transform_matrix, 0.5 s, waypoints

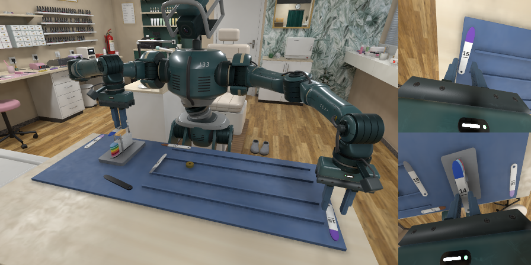R 435 -163 121, -1 1 -100, -1 -100 -1, 17. L 580 511 46, -1 0 -100, -7 -100 0, 30. Base. Camera 1073 310 442, -87 -25 -43, -27 96 0
right matrix: 1.000 -0.009 -0.006 0.435 -0.009 -1.000 0.007 -0.163 -0.006 -0.007 -1.000 0.121; gripper: 0.017
left matrix: 0.997 -0.072 -0.010 0.580 -0.071 -0.997 0.004 0.511 -0.010 -0.003 -1.000 0.046; gripper: 0.030
base: 0.000 0.000 0.000

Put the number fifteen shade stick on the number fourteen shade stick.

right matrix: 1.000 -0.018 -0.006 0.435 -0.018 -1.000 0.007 -0.163 -0.006 -0.007 -1.000 0.103; gripper: 0.000
left matrix: 0.997 -0.072 -0.007 0.580 -0.072 -0.997 -0.005 0.511 -0.007 0.005 -1.000 0.020
